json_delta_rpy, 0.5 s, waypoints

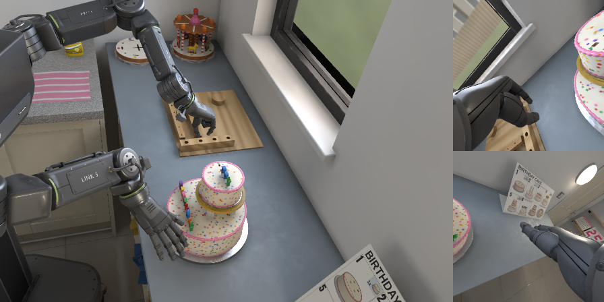R 545 -179 1131, 0 0 -100, 90 -43 0, 26, tips 58 74 72, 27 109 92, 5 116 97, -17 109 93, -38 93 80. L 584 248 1104, 2 5 -100, -91 -41 -4, 11, tips 13 -23 105, 13 -55 105, 6 -37 62, -8 -33 55, -18 -33 50. Base. Camera 678 -719 1909, -1 75 -67, 98 12 12

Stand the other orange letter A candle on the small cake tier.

{"right": {"position": {"x": -0.1, "y": 0.8, "z": 0.2}, "rotation": {"roll": -0.1, "pitch": 0.0, "yaw": 0.0}, "index": {"index_x": -0.1, "index_y": 0.0, "index_z": 0.1}, "middle": {"middle_x": -0.1, "middle_y": -0.7, "middle_z": 0.7}, "ring": {"ring_x": 0.1, "ring_y": 0.0, "ring_z": 0.1}, "little": {"little_x": 0.0, "little_y": -0.5, "little_z": 0.0}}, "left": {"position": {"x": -91.3, "y": 187.5, "z": -52.9}, "rotation": {"roll": -1.3, "pitch": 0.6, "yaw": -0.1}, "grip": 0.14, "thumb": {"thumb_x": 0.1, "thumb_y": 0.4, "thumb_z": -0.2}, "index": {"index_x": 0.0, "index_y": 0.2, "index_z": 0.0}, "middle": {"middle_x": 0.0, "middle_y": -0.1, "middle_z": 0.1}, "ring": {"ring_x": -0.1, "ring_y": -0.7, "ring_z": -0.8}, "little": {"little_x": -0.2, "little_y": 0.3, "little_z": 0.0}}, "base": {"forward": 0.0, "left": -0.1, "turn_left": 0.0}}
